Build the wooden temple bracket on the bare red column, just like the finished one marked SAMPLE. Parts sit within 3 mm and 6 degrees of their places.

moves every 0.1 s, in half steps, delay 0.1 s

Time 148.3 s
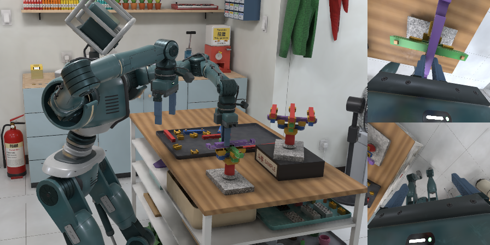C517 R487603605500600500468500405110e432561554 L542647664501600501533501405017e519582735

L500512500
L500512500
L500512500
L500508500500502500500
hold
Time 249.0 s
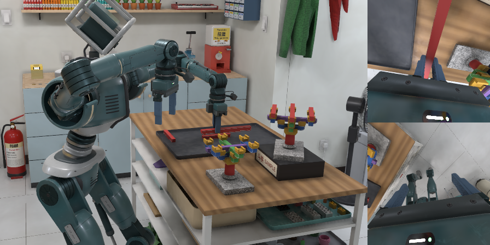C517 R487603605500600500468500405110e432561554 L537649719500600499531499405017e495587782

L487440460502514500500e516470476
L491462464500526502500e514474478
L495478470500532502500
L496484472500534500500
L496488472500534498500
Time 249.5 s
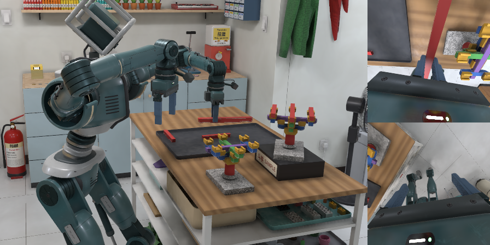C517 R487603605500600500468500405110e432561554 L534636709500600500511500401017e499580776

L496490472500534500500
L498492472500536500500
L501492470500536500500
L501494470500534500500
L503496470500534500500
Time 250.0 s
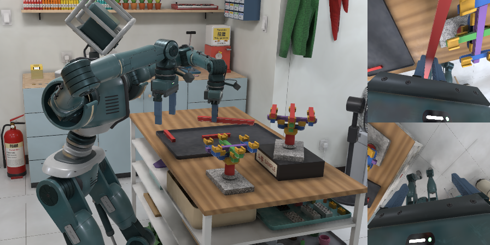C517 R487603605500600500468500405110e432561554 L533634701500600500477500403017e503579771

L505496470498536498500e512490478
L505496470498536498500
L506498472500534500500
L508500472500534500500
L511500470500536500500
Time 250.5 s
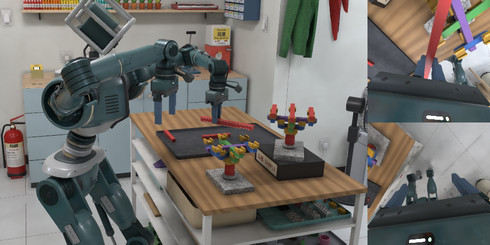C517 R487603605500600500468500405110e432561554 L535633693500600500446500416017e507577764

L511502470500536500500
L511502470500534498500
L512502472500534498500
L514502472500536500500e513496468
L516504472500536500500e511494470
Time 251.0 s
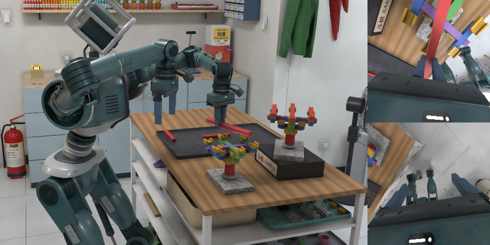C517 R487603605500600500468500405110e432561554 L538634685500600500421500439017e512577756

L518506472500534498500
L518510474500532498500
L516514476500526500500
L514520480500520500500
L508522488
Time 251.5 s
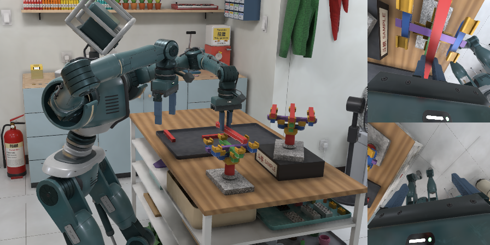C517 R487603605500600500468500405110e432561554 L543637678500600501406500465017e515578748

L502518496
L500510500498500500500
hold
hold
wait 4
L500504500502502500500
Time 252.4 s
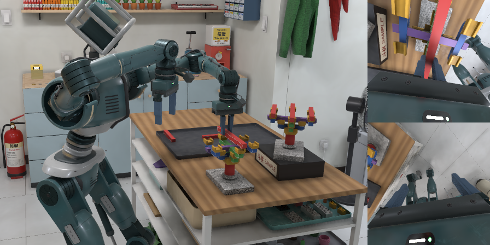C517 R487603605500600500468500405110e432561554 L544640677500600500405500468017e516580747

L502506500
L502508500
L500506500
L498506500
L500508500
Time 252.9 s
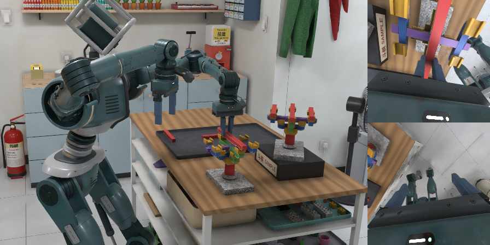C517 R487603605500600500468500405110e432561554 L544641677500600501405501468017e516581746

L500508500
L500508500
L500508500
L500508500
hold
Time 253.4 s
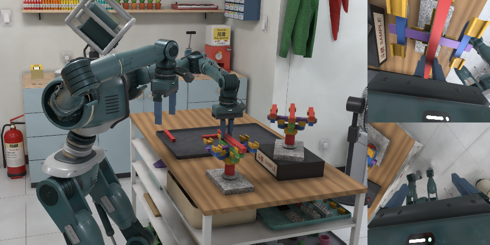C517 R487603605500600500468500405110e432561554 L544644677500600501405500468017e516582746

L500502500500502500500
hold
hold
hold
L500502500500500502510
hold
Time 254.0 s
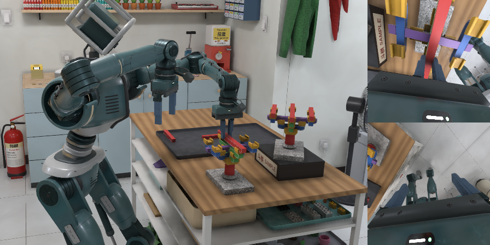C517 R487603605500600500468500405110e432561554 L544644677500600500405500469017e516582746

hold
hold
L500494500
L500482500
L496466508
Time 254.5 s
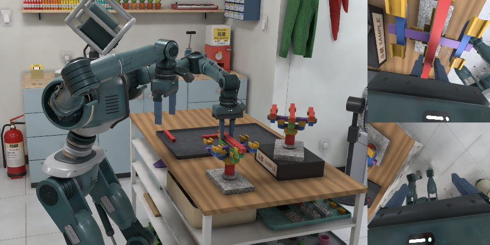C517 R487603605500600500468500405110e432561554 L544643677499600500405500469027e516582746

L490454522
L477458546500500500506e479478546
L465472573
L456488589
L454500593
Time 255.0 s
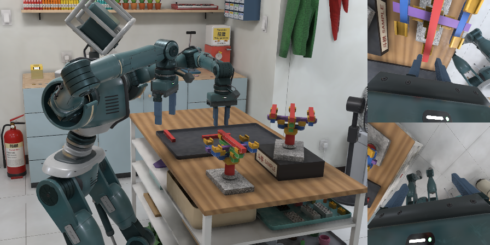C517 R487603604500600500468500405110e432561554 L538634690500600500405500469033e512578757

L454512593
L454518593
L454524593
L456528591
L456530589
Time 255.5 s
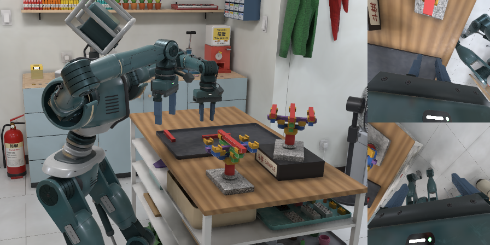C517 R487603605500600500468500405110e432561554 L525638715500600500405500469033e496585781

L456534589
L456536589
L457536587
L457536587
L457538587e387544530
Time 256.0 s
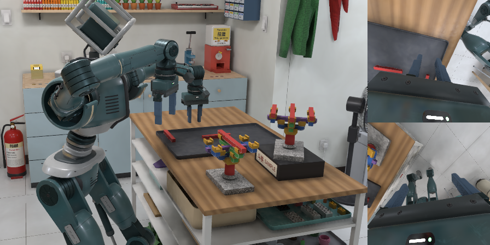C517 R487603605500600500468500405110e432561554 L513647740500600500405500469033e470597798

L457538587e386544520
L459538587e390538508
L457538587
L457536587
L459536587
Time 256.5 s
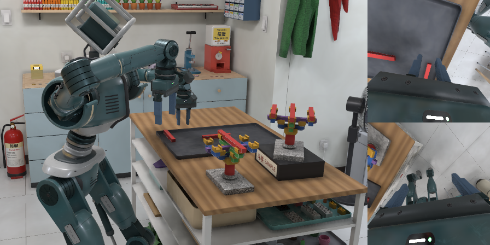C517 R487603605500600500468500405110e432561554 L500658764500600500405500469033e439607802

L459538587e414516481
L457538587
L459540585
L461542579e450502481
L467544565500500500500e462508483
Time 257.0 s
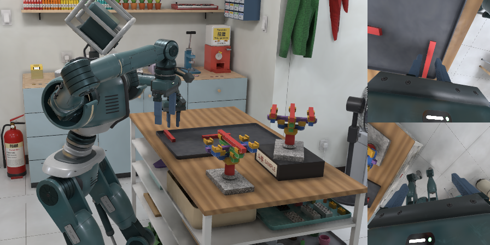C517 R487603605500600500468500405110e432561554 L489669788499600500405499469033e416610797

L479540546e476504490
L490532522e492494498
L496520508e500490502
L500508502e502494502
hold
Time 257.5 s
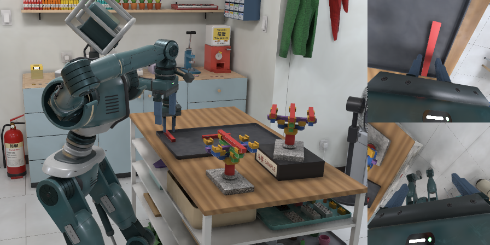C517 R487603605500600500468500405110e432561554 L484677797499600500405499469033e411610795

hold
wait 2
L500506500e502494502
L502512500e504484506
L502520502e508480508
L500524502e504492504
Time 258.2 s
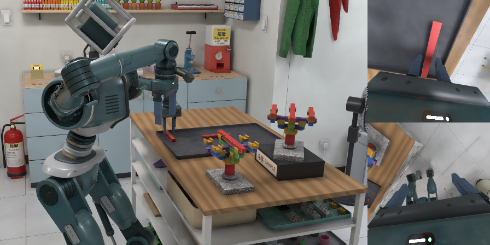C517 R487603605500600500468500405110e432561554 L485679797499600500405500469033e412608796

L500522500500498498500e502502500
L500514500e502500500
L500506500500500500500
hold
hold
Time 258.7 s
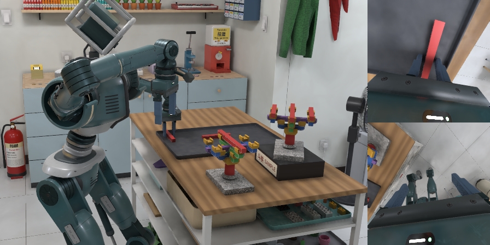C517 R487603605501600500468500405110e432561554 L485683797500600500405500469033e413607797

L500500500500500500481
hold
hold
hold
hold
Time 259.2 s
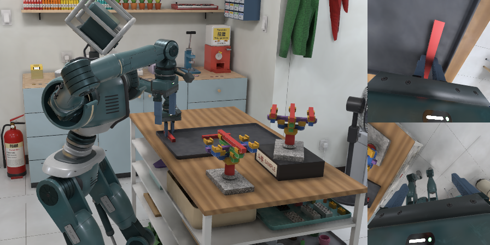C517 R487603605500600500468500405110e432561554 L485683797500600500405500469017e413607797

hold
L500488500500500500496
L500472496
L504454480
L513442458e504494502
L521442436e518502506
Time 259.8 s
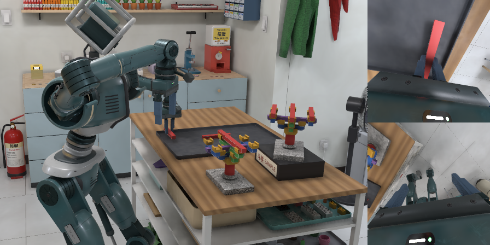C517 R487603605500600500468500405110e432561554 L485677795500600500405500469017e412605797

L527450418
L530458408
L530462406e562500519
L532462407e574502519
L532462407e586496517
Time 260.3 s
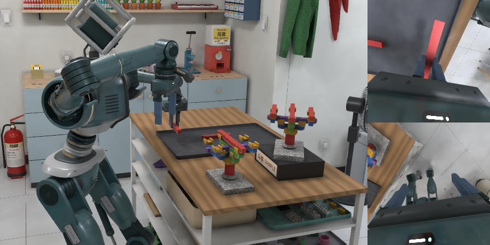C517 R487603604500600500468500405110e432561554 L492664773500600501405500469017e423604800

L532462407e600492512
L532462407e608488506
L530464406e614482498
L530464406
L532462407
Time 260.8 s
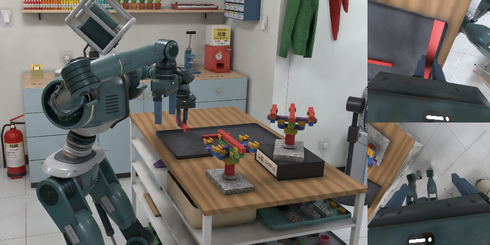C517 R487603605500600500468500405110e432561554 L501653747500600500405500469017e451601803

L532462407
L532462405
L532462405
L530464406e597456434
L530466406
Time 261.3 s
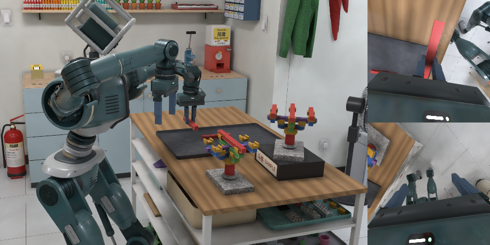C517 R487603605500600500468500405110e432561554 L510643721500600500405500469017e485592791

L532470405
L532474403
L532476403
L532480403
L532488401e546476405
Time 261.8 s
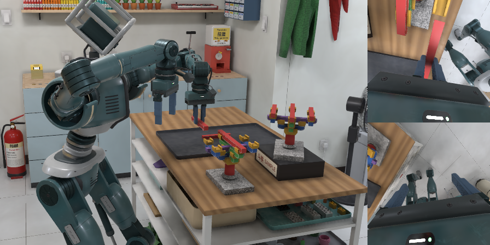C517 R487603605500600500468500405110e432561554 L518635694500600500405500469017e506582768

L534494401
L534502405
L529512412
L521522436
L515528462
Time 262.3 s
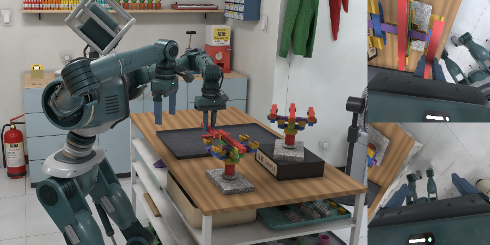C517 R487603604500600500468500405110e432561554 L527634667499600500405500469017e517579741

L508526484
L504518496
hold
L500502502
hold
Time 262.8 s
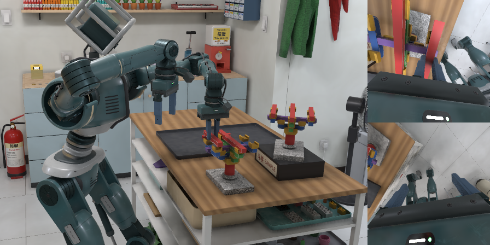C517 R487603605500600500468500405110e432561554 L529640662500600500405500469017e518582736

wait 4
L498504500500500498500
L496506500
L498506500
L500506500
L500508500
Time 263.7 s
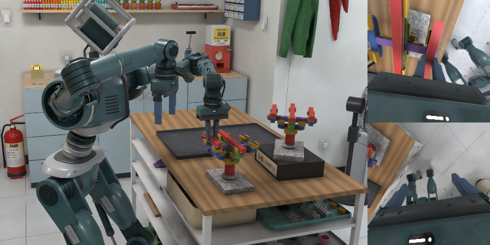C517 R487603605500600500468500405110e432561554 L529641662501600500405501469017e518582736

L500508500
L500508500
L500508500
L500508500
L500508500
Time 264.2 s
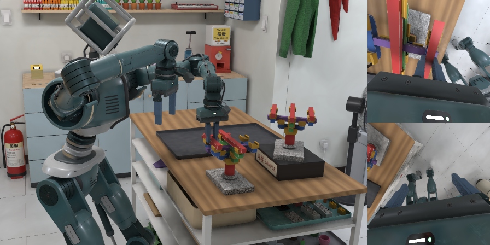C517 R487603605500600500468500405110e432561554 L529643662501600500405501469017e518583736

L502506500
hold
hold
L500502500
hold
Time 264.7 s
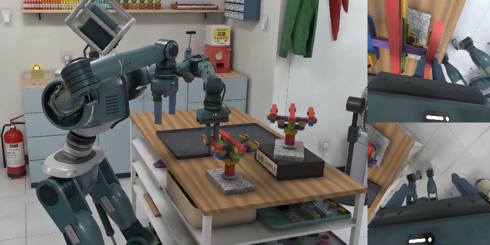C517 R487603605500600500468500405110e432561554 L529644662501600500405501469017e519584736

hold
L500500500500500500510
Le500494498
hold
hold
L500502500
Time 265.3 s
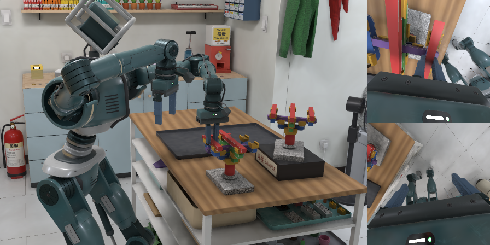C517 R487603605501600500468500405110e432561554 L529644662501600500405501469018e519583736

hold
L500498500
L500486500
L502472504500498500500
L502460518500494500500
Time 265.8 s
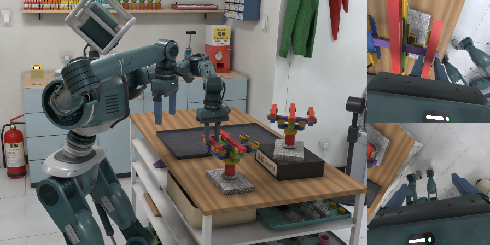C517 R487603605500600500468500405110e432561554 L529642662501600500405501469027e519583736

L503454538500490500506
L507464568500482500500
L510482592500472500500e475492584
L512496604500466500500e466496591
L512506606502466502500
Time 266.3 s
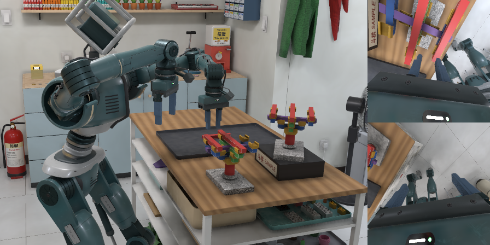C517 R487603605500600500468500405110e432561554 L531634679501600500412501452033e515579750

L512514604502466502500
L512520602500466500500
L510524602500466500500
L510528602500466500500
L510532600500466502500
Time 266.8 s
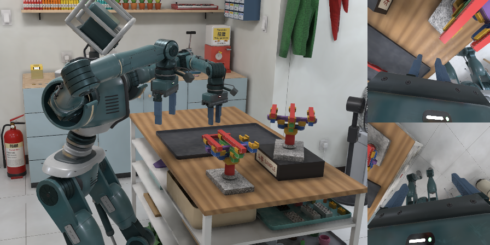C517 R487603605501600500468500405110e432561554 L534639708501600500433500426033e502584774

L510536598502466502500
L512536598502466500500
L512536598500468500500
L512538600500468500500
L510538600502466500500
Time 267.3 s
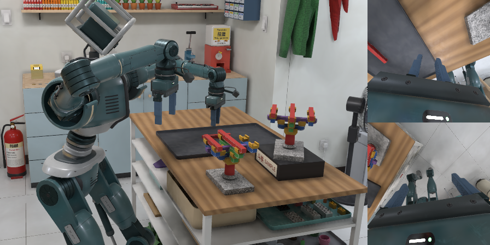C517 R487603605500600500468500405110e432561554 L537649736500600500460500408033e487592789

L510536598502466500500
L512536598500466500500
L510536598500466500500
L510538598500466500500
L510538598502466500500
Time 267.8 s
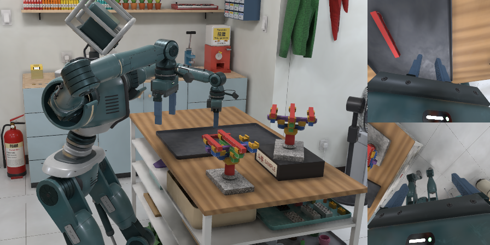C517 R487603605500600500468500405110e432561554 L540659764500600500492500400033e474596797

L512536598502466500500
L512538596500466500500
L510542594500468500500
L509544582502472498500
L507542564502478498500
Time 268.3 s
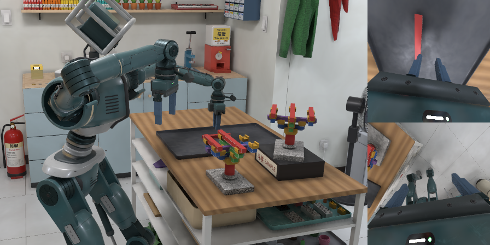C517 R487603605501600500468500405110e432561554 L543670790499600500524500403033e471597798

L503536538500486500500
L504526516
L502514504
hold
hold
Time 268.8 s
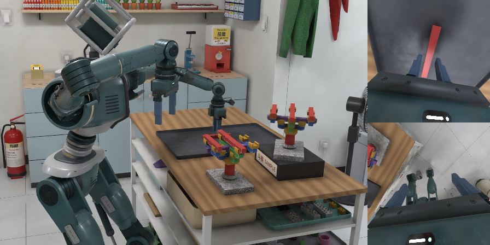C517 R487603605500600500468500405110e432561554 L544677798499600500532500405033e473598797

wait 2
L500506498
L500514496500498498500
L500522498
L500524500
L500520500
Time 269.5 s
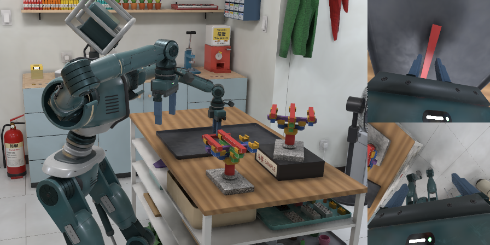C517 R487603605500600500468500405110e432561554 L543680797500600500533500405033e474598797

L500516500
hold
hold
L500500500500500500481
hold
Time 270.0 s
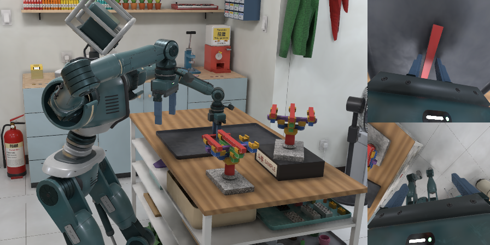C517 R487603605500600500468500405110e432561554 L543684797500600500533500405033e475599796

hold
hold
hold
hold
L500486500500500500496
L500472496500502500500
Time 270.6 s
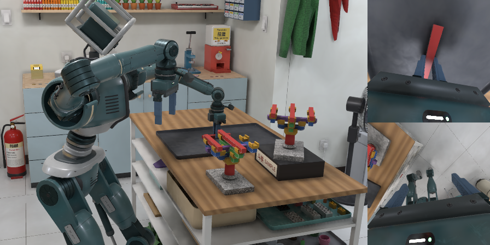C517 R487603605500600500468500405110e432561554 L543684797500600500533500406017e475599796

L502454480500508500500
L507440460500514500500
L511440438500524500500
L513448418500532502500
L516454408500534502500
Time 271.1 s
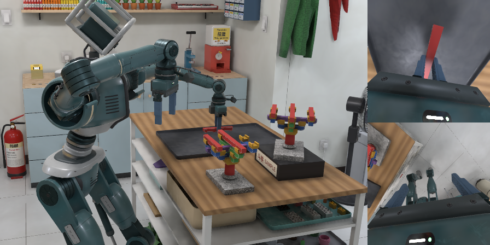C517 R487603605500600500468500405110e432561554 L545671789501600500522500402017e473597797

L516458406500534500500
L516458406500536500500
L516458406500536500500
L518460406500534500500
Re500500500 L518460406500534500500e549486471
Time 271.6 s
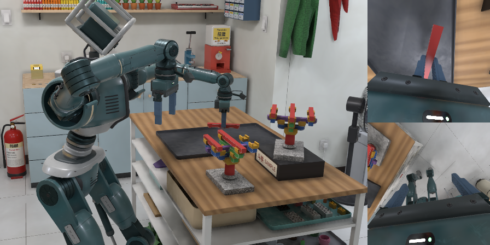C517 R487603605500600500468500405110e432561554 L549659763500600501488501401017e481596793

L516460406498536502500
L516460406498534500500
L516460406500534500500
L516460406500536500500
L516460406500536500500
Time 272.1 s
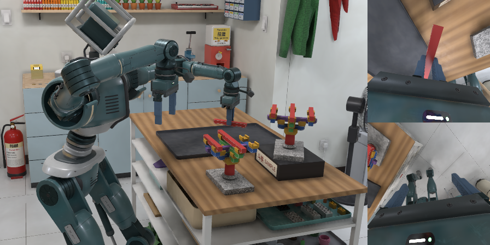C517 R487603605500600500468500405110e432561554 L554648737500600500456500410017e495593783

L516462406500534500500e549474441
L518464404500534500500e547478437
L518466404500534500500e545482431
L516472402500534500500e541484427
L516476400498536498500e537488425
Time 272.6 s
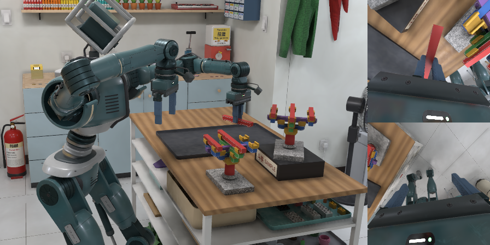C517 R487603605501600500468500405110e432561554 L559637710500600501428500430017e509588766

L518482400498536498500e535488417
L518490400500534500500e532490409
L518500400500534500500e526496406
L516510408500532498500e517504416
L511520432498522498500e511508438
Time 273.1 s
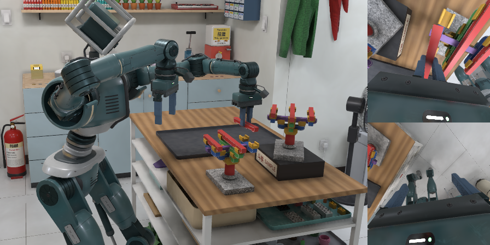C517 R487603605500600500468500405110e432561554 L563634682499600500409500458017e518585741

L507528458498512500500
L504526482
L502518496500502498500
L500510502
hold
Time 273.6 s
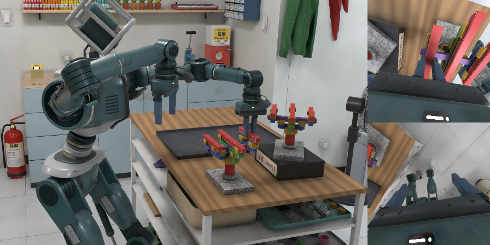C517 R487603605500600500468500405110e432561554 L565639672500600500405500469017e520588732

hold
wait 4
L500502500500498500500
L500504500
L500506500
L500506500
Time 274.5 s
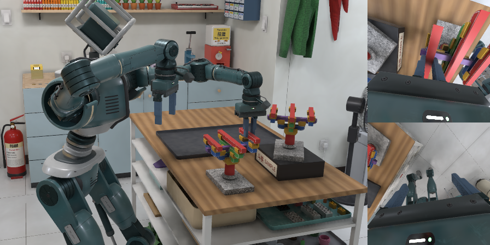C517 R487603605500600500468500405110e432561554 L565640672501600500405500468017e520588732

L500506500
L500508500
L500508500
L500508500
L500508500
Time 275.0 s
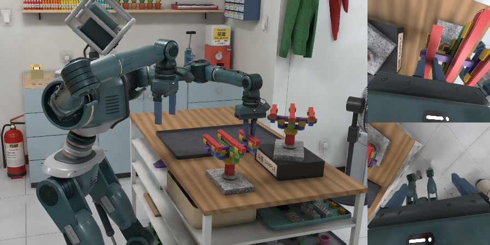C517 R487603605500600500468500405110e432561554 L565642672501600500405500468017e520589732

L500508500
L500506500
hold
hold
L500500500
